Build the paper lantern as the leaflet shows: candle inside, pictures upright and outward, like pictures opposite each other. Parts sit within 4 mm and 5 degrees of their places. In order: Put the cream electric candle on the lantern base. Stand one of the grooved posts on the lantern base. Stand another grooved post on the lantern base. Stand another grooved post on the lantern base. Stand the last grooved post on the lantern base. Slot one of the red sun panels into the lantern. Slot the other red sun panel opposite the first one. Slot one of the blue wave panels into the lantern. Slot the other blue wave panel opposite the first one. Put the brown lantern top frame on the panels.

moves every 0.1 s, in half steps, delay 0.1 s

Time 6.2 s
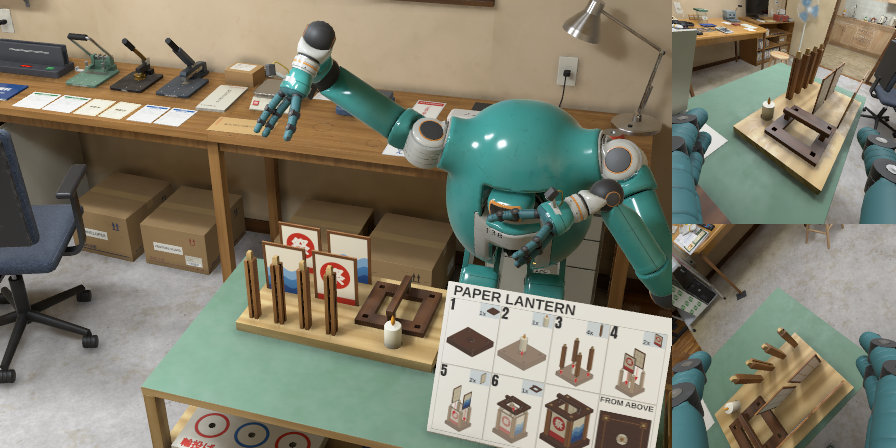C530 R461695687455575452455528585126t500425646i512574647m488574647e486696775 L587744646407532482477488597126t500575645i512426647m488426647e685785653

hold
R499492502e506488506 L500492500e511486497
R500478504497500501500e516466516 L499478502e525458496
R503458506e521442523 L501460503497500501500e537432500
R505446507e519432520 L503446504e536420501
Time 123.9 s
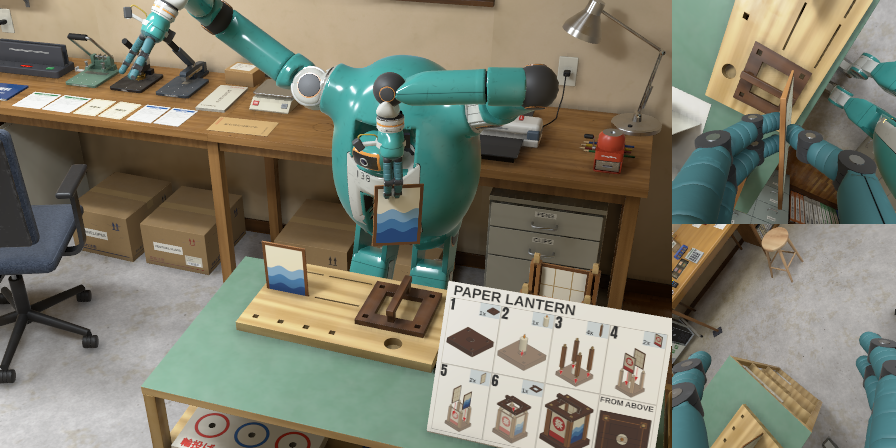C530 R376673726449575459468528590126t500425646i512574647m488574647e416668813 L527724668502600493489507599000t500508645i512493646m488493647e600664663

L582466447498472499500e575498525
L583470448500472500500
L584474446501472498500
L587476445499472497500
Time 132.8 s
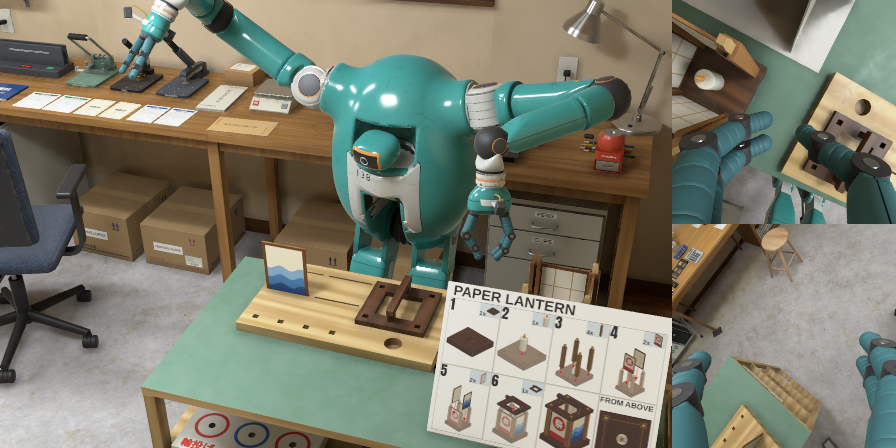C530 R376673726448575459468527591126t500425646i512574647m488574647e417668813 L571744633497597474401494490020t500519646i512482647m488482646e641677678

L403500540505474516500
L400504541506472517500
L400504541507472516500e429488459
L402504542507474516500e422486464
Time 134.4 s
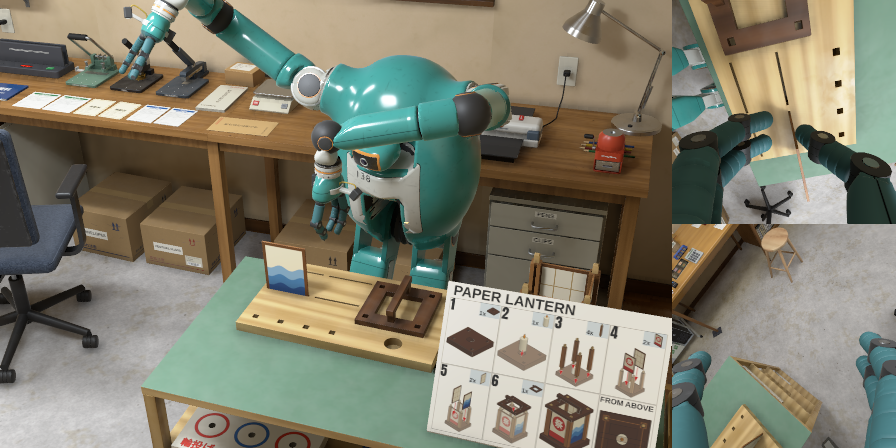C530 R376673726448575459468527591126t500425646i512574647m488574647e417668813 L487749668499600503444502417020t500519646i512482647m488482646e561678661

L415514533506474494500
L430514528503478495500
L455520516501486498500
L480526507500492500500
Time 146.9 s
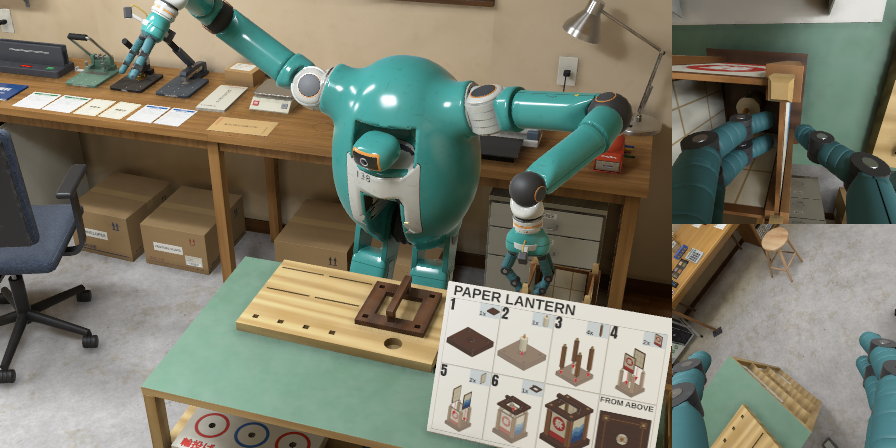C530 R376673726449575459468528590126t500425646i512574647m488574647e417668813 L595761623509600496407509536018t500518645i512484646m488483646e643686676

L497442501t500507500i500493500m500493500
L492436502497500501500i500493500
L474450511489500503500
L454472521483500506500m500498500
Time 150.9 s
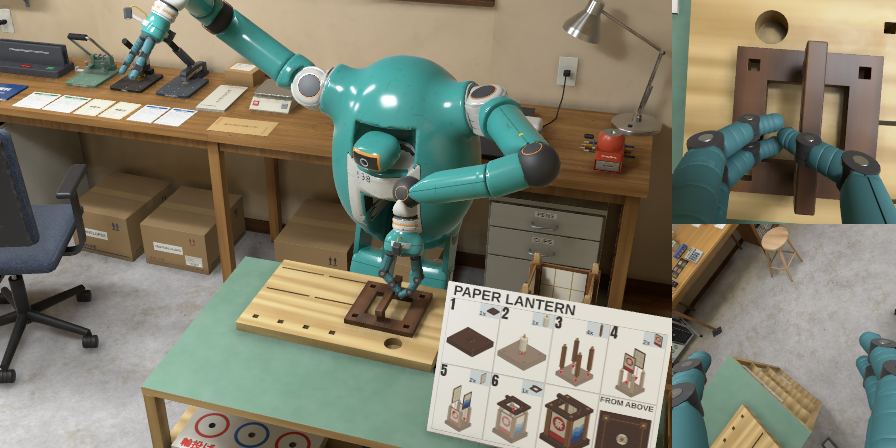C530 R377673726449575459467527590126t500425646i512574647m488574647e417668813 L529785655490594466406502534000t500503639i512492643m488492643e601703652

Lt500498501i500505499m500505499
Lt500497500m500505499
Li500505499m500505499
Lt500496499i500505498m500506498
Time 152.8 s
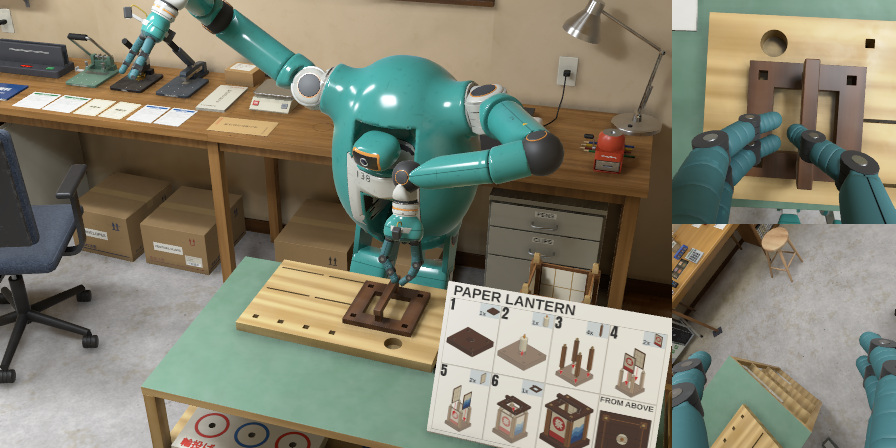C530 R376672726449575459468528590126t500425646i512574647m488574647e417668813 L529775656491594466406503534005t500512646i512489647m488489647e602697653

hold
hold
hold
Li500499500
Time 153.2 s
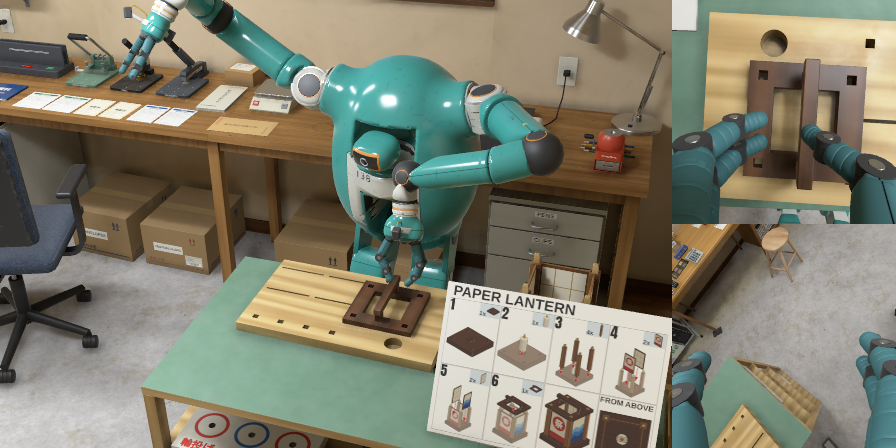C530 R376672726449575459468528590126t500425646i512574647m488574647e417668813 L529775656491594466406503534031t500524646i512477647m488477647e602697653

hold
L496500500
L476502503
L459506505
L466524504
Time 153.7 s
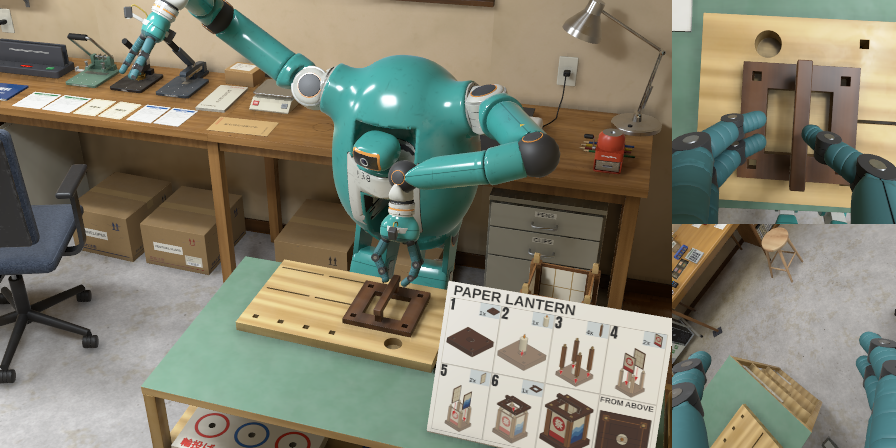C530 R377672726448575459468528591126t500425646i512574647m488574647e417668813 L526775656490594466406503534031t500525646i512476647m488477647e600698653

L480542503t500499500i500501500m500501500
L495546502t500494498i500504499m500505499e486526497
L500536500t500497500i500503500m500503500e494518499
L500520500t500493498i500505498m500505498e498510499
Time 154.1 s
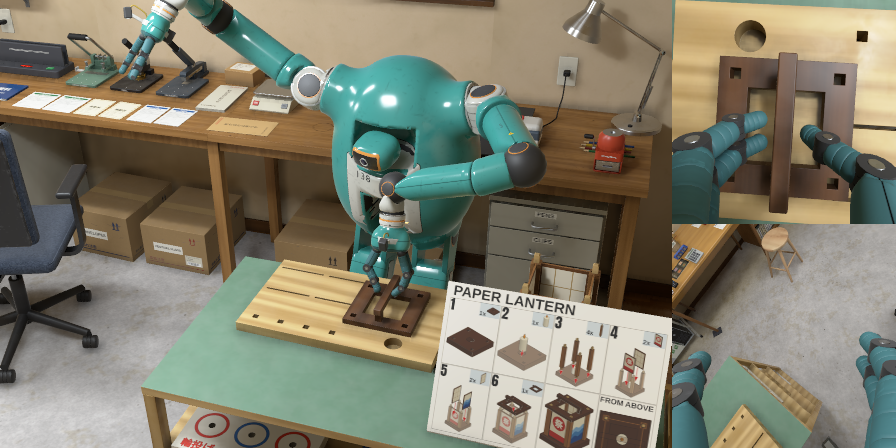C530 R376673726449575459468527591126t500425646i512574647m488574647e417668813 L522783656491594466406503534026t500522645i512478646m488479647e593703652

Lt500501500i500501500m500501500
Lm500499500
Lt500498501i500502501m500502501
Lt500497501i500504501m500504501
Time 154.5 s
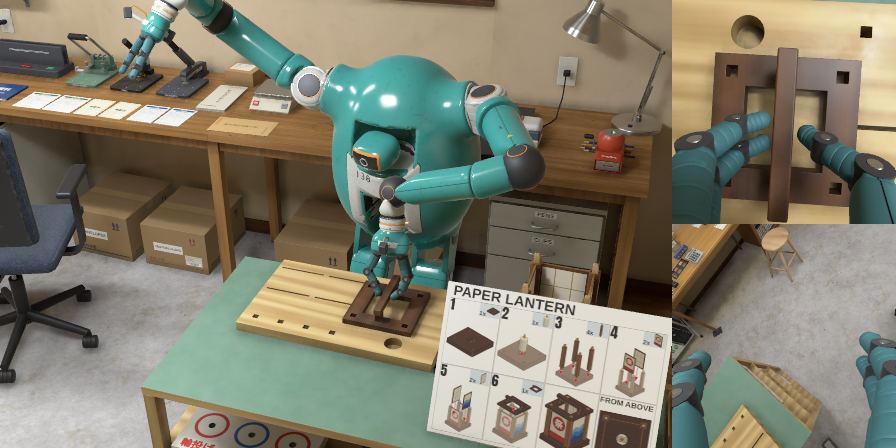C530 R376673726449575459468528590126t500425646i512574647m488574647e417668813 L522785656491594466406503534024t500521645i512480646m488480646e593704652

Lt500496500i500505500m500505500
Lt500495500i500505500m500506500
Lt500495500i500506500m500501500
Lt500498499i500503499m500503499
Lt500492496i500507497m500508497
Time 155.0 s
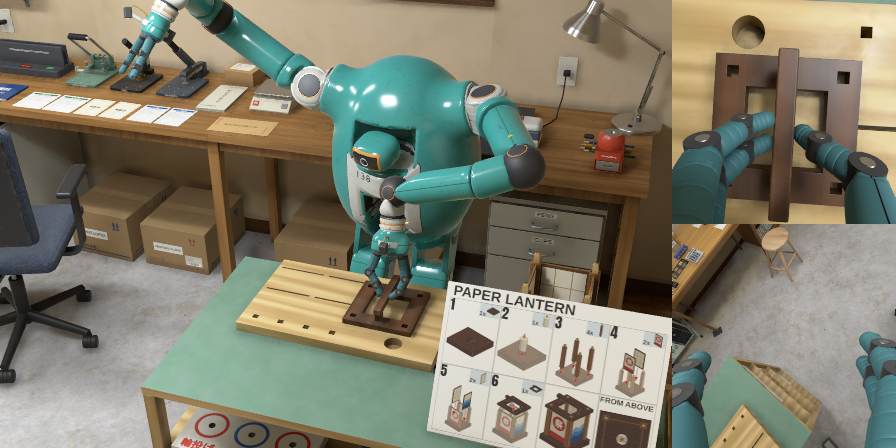C530 R376673726449575459468528590126t500425646i512574647m488574647e417668813 L522785656491594466406503534015t500516646i512484648m488484647e593704652

Lt500486493i500512494m500513494
Lt500484492i500513494m500514494
L500492500t500484493i500513495
L500484500m500513495
L500474500
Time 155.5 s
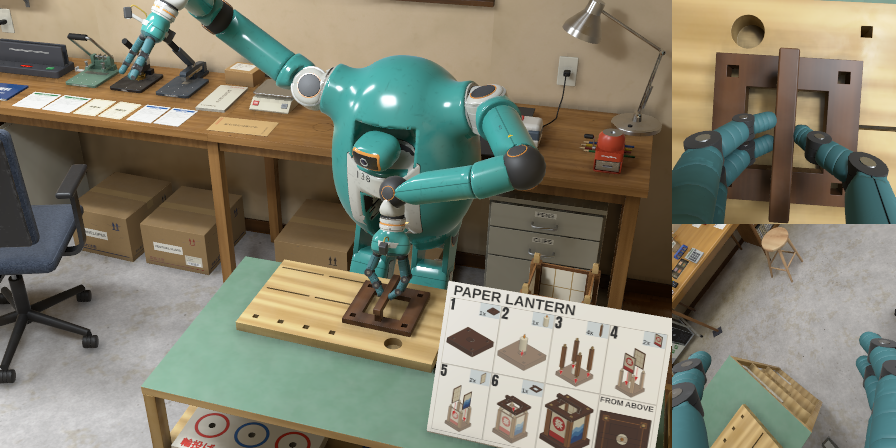C530 R376673726449575459468528591126t500425646i512574647m488574647e417668813 L522784656491594466406503534013t500515645i512486646m488486646e593704652

L500470500
L500462500
L500460500
L500474500
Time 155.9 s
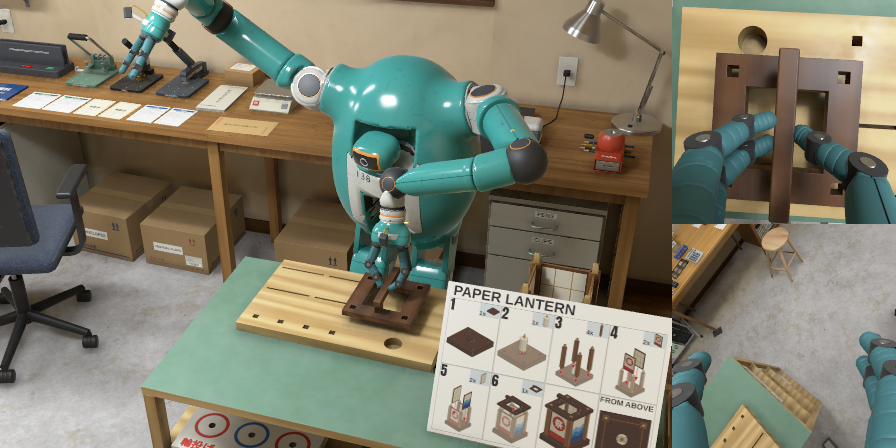C530 R376673726449575459468528590126t500425646i512574647m488574647e417668813 L522778657491594466406503534013t500515645i512486646m488486646e594700652

hold
hold
hold
L507478495500492500500t500483492i500514494m500514494
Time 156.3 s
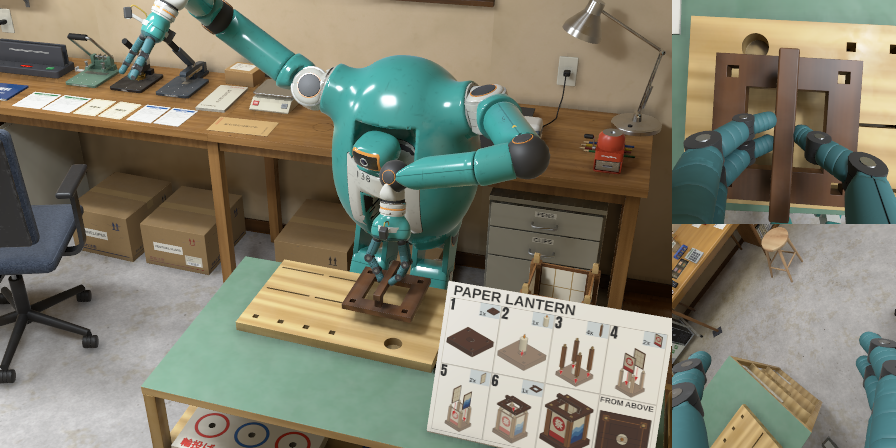C530 R376673726449575459468527591126t500425646i512574647m488574647e417668813 L522775656491594466406503534013t500515645i512486646m488486646e595698652

L520456488500482500500t500482492
L534446480500474500500
L548446474500470500500
L559446468500466500500e550460516
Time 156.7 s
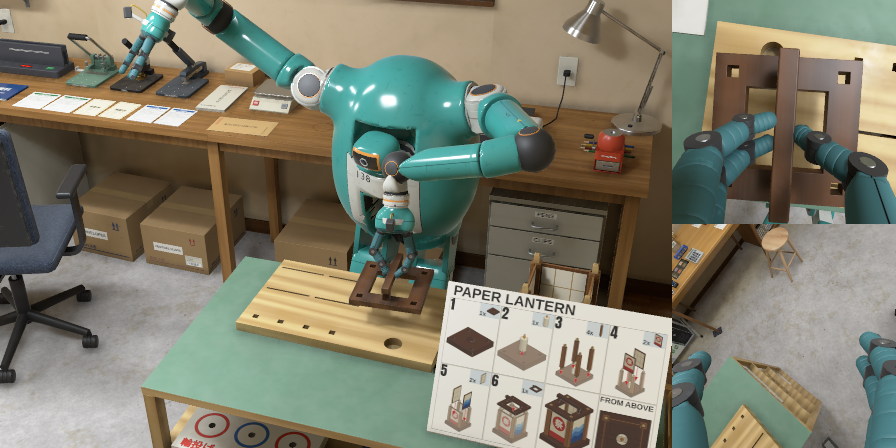C530 R376672726449575459468528590126t500425646i512574647m488574647e417668813 L526767654495594465403503523013t500515645i512486646m488486646e599694653

L567444466500464500500
L568446467500464500500
L568448467500464500500
L571448466501464498500
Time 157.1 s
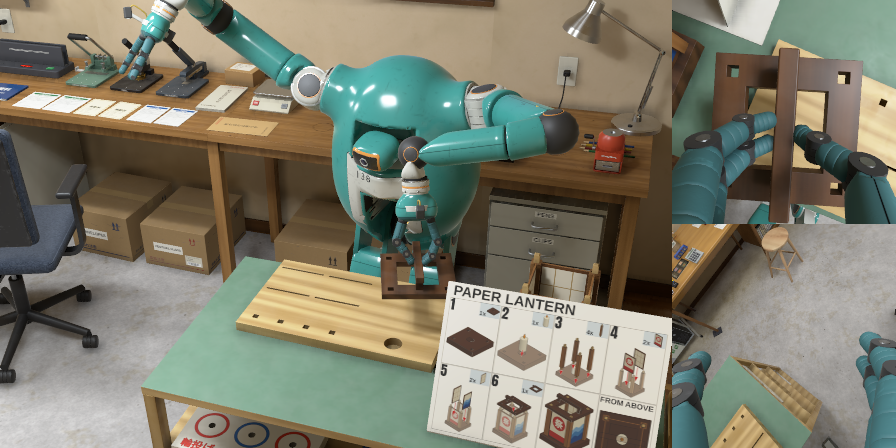C530 R376673726449575459468528590126t500425646i512574647m488574647e417668813 L541755647503594465400502497013t500515645i512486646m488486646e611686657

L574448465499462497500
L574448465498462499500
L575450468500464500500
L576452469500464500500
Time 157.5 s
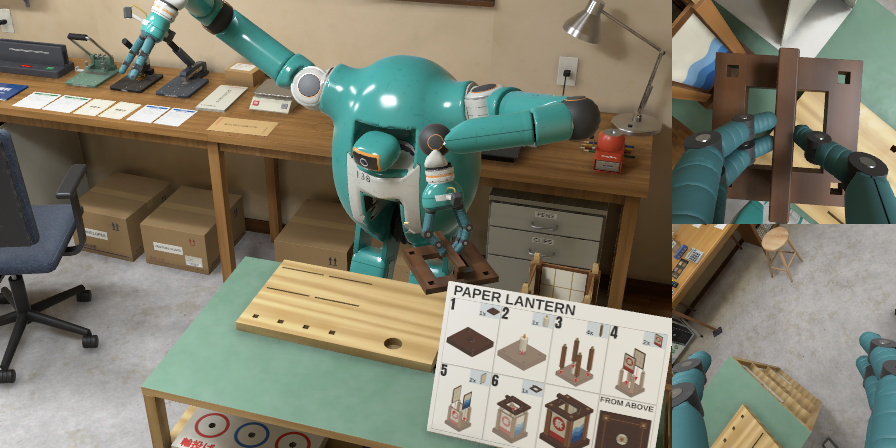C530 R376673726449575459468528590126t500425646i512574647m488574647e417668813 L557744640513594467405502469013t500515645i512486646m488486646e623682664

L577454467501462498500e542482532
L576458469501462498500
L578458470498464499500
L581460469498464499500
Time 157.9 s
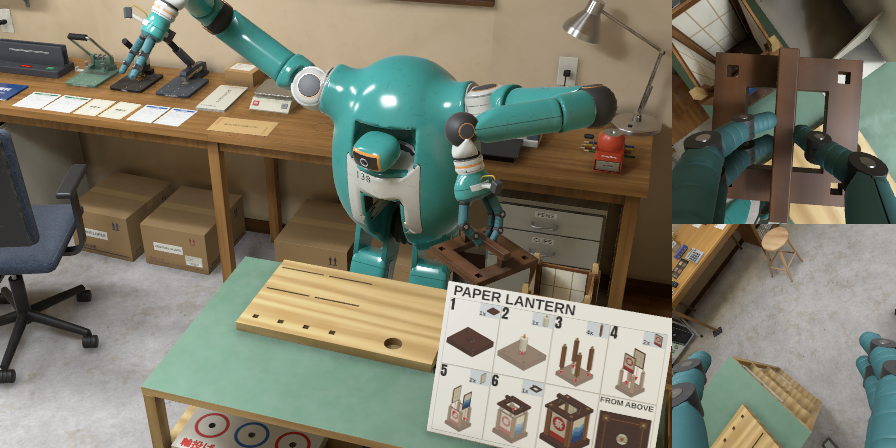C530 R376673726449575459468528590126t500425646i512574647m488574647e417668813 L574734633522594473418503444013t500515645i512486646m488486646e633678671

L583464470500462500500
L584468471500464500500
L584472471499464497500
L582476472499464497500
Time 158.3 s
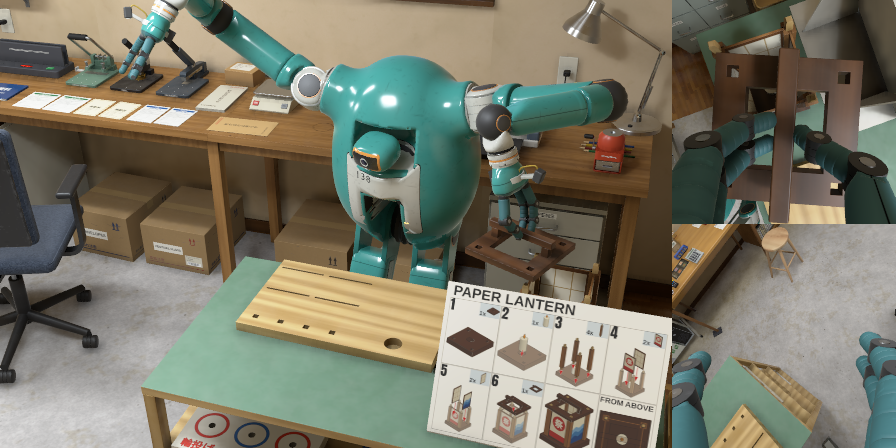C530 R376673726449575459468528590126t500425646i512574647m488574647e417668813 L592727627528594480436502423013t500515645i512486646m488486646e640678677

L579482473498468499500
L572488478500472500500
L561496481500474500500
L539510487498484499500
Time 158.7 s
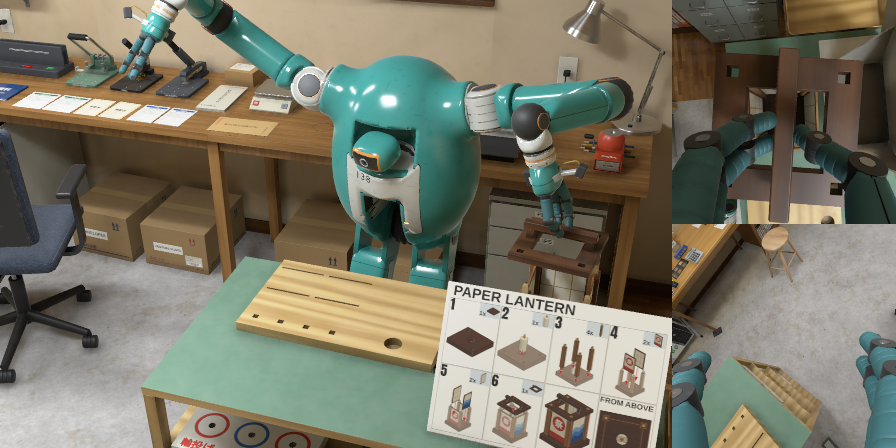C530 R376673726449575459468528590126t500425646i512574647m488574647e417668813 L610723621532594487457503410013t500515645i512486646m488486646e644679680

L519522494498492499500
L507516499
hold
hold
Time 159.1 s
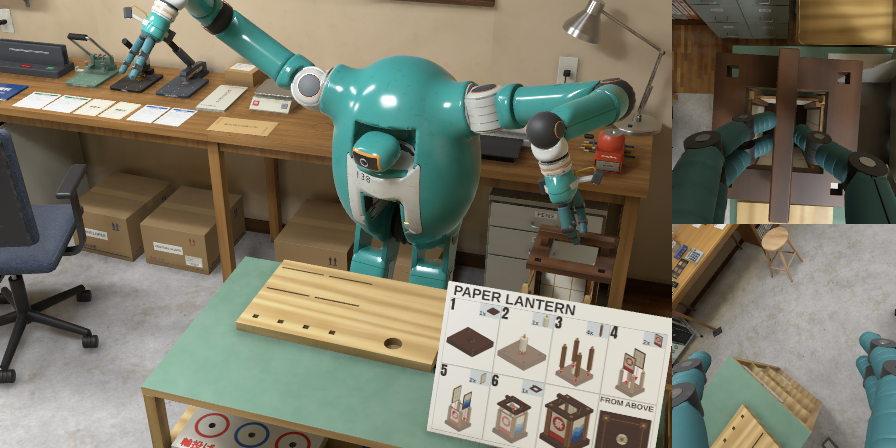C530 R376673726449575459468528591126t500425646i512574647m488574647e417668813 L616726620533594490465502406013t500515645i512486646m488486646e645680681

hold
L486512504
L475524509t500484493i500513495m500513495e493498492
L479530509t500485493i500512495e494498494
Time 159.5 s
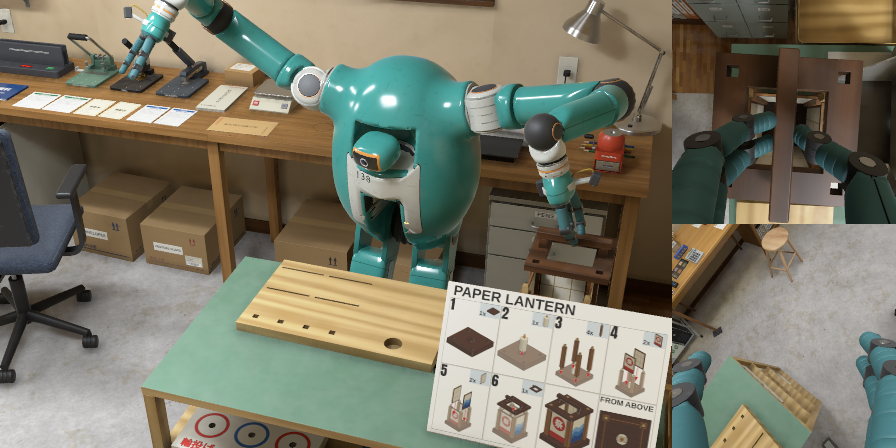C530 R376673726449575459468527591126t500425646i512574647m488574647e417668813 L614728620533594489464502407013t500515645i512486646m488486646e645680681

L485530506502500501500t500485494m500512496
L494532503i500512496
L497524501
L499518502
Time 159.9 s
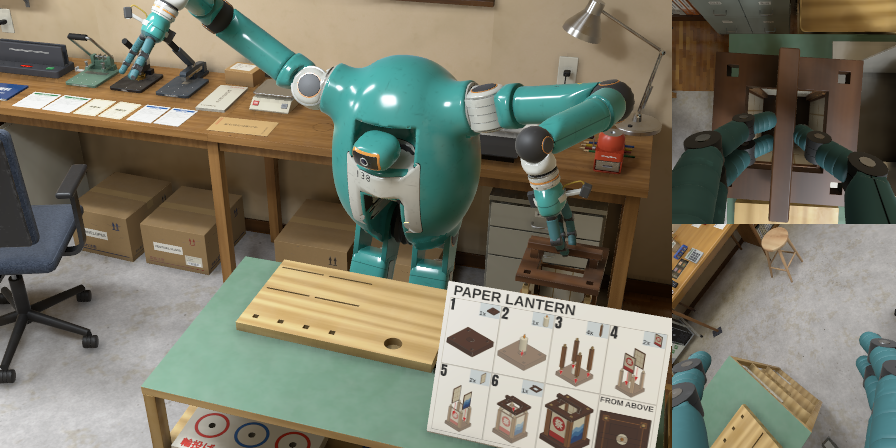C530 R376673726449575459468527591126t500425646i512574647m488574647e417667813 L611734621533594490464503407013t500515645i512486646m488486647e644680680

L499516502
L500514500
L500512500t500486494m500512496
L500512500
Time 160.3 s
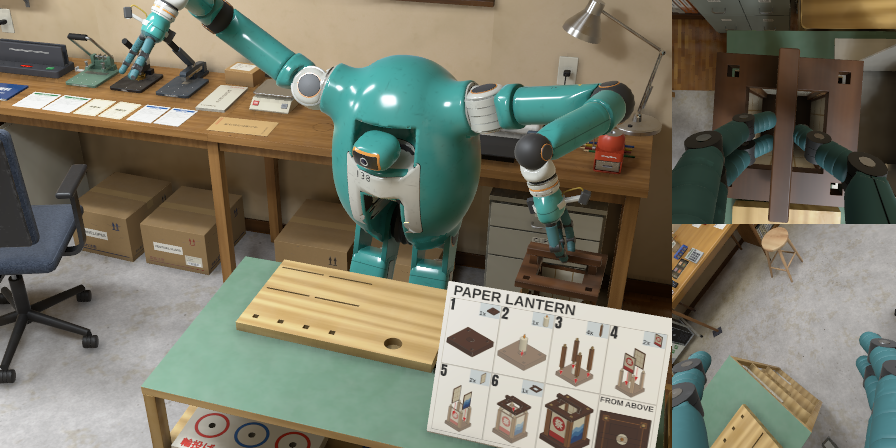C530 R376673726449575459468528591126t500425646i512574647m488574647e417667813 L611738621533594490465503407013t500515645i512486647m488485647e644681680

L500512500i500511495
L500514500
L500514500
L500516500
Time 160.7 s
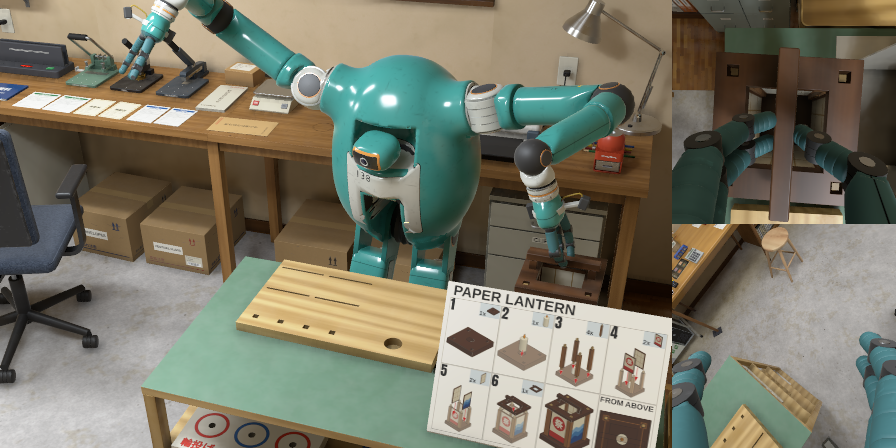C530 R376673726449575459468528590126t500425646i512574647m488574647e417667813 L611741621533594490464503407013t500515645i512486646m488486647e644682680

L498516499
hold
L499502502
hold
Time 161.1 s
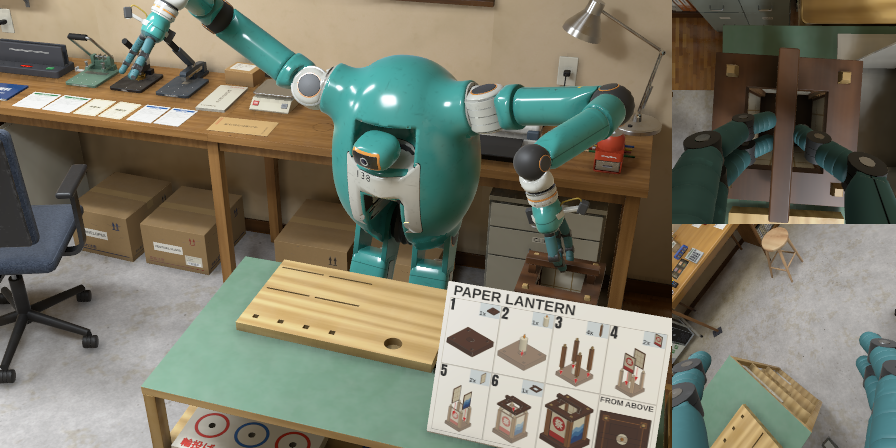C530 R376673727449575459468528590126t500425646i512574647m488574647e417667813 L611743621533594490465503407013t500515645i512486646m488486647e644683679

hold
Lt500489496i500508497m500509497
Lt500496499i500503499m500503499
Lt500501500i500499500m500499500
L500504500t500502500i500498500m500498500
Lt500503500i500497500m500497500
Lt500504500i500496500m500496500
Lt500507500i500493500m500492500
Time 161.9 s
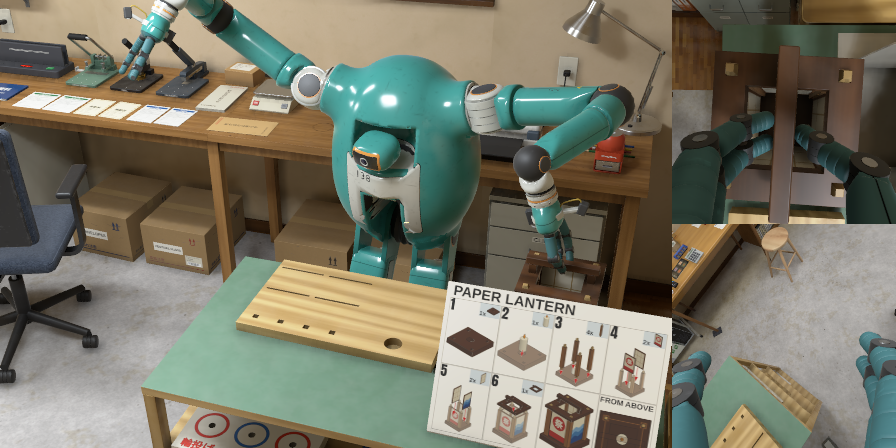C530 R376673726449575459468527591126t500425646i512574647m488574647e417668813 L611744621533594490464503407018t500518645i512483646m488483647e644683679

Lm500494500
hold
hold
L500496500
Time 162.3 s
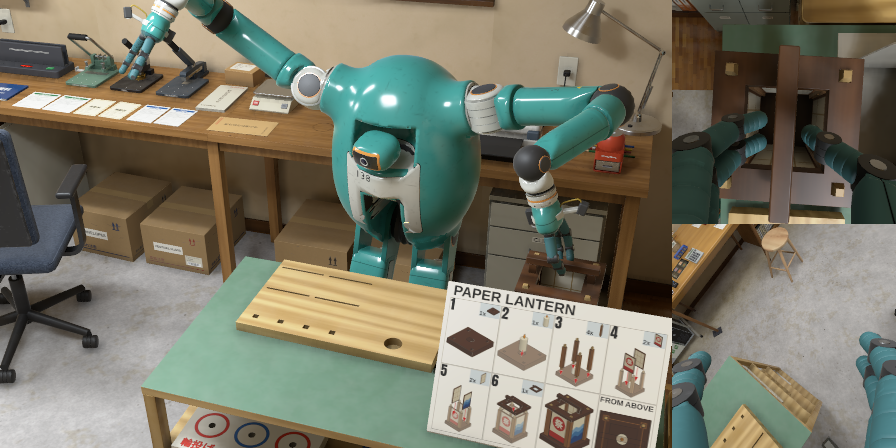C530 R376673726449575459468528590126t500425646i512574647m488574647e417667813 L611744621533594490464503407031t500524645i512477646m488477647e644683679

L500478500
L499454502
L494434506497500505500
L488424514494500511500
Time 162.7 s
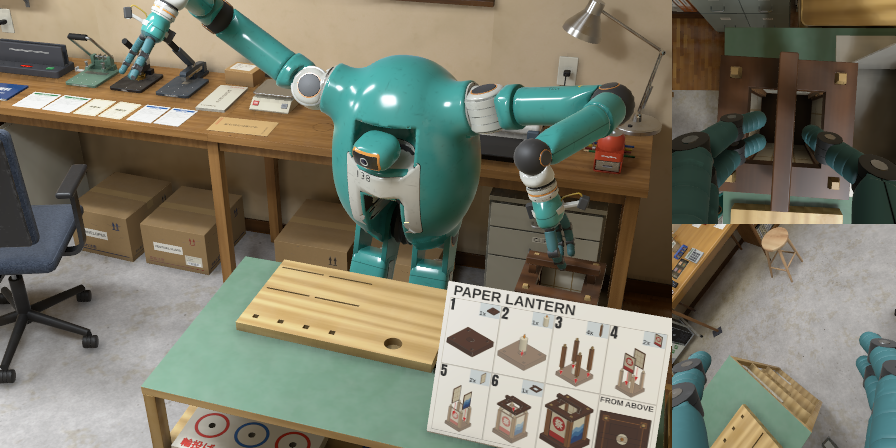C530 R376673726449575459468527591126t500425646i512574647m488574647e417667813 L611739621533594490464503407032t500525645i512476646m488476647e644682680

L479432525493502517500
L472452535490502522500
L460466544488504526500
L451474553489504528500
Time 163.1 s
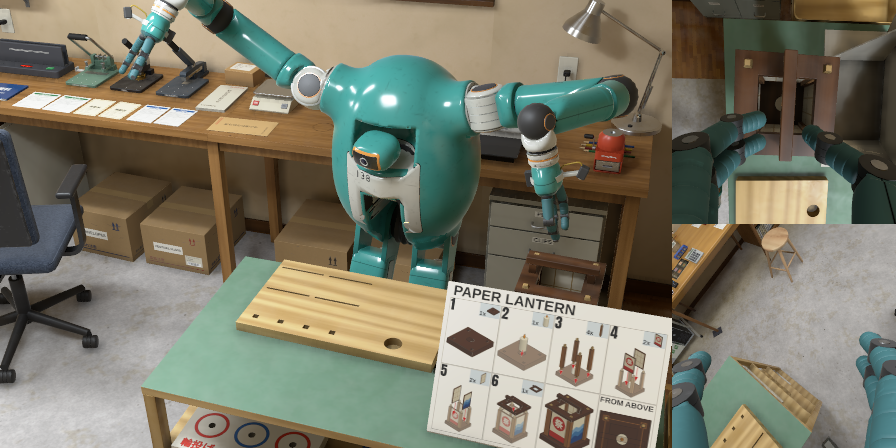C530 R376673726449575459468528591126t500425646i512574647m488574647e417667813 L606725626521596484464493407032t500525645i512476646m488476647e648679686

L443482562490502526500
L437488568492502523500
L439492565494502515500
L447496555497502510500
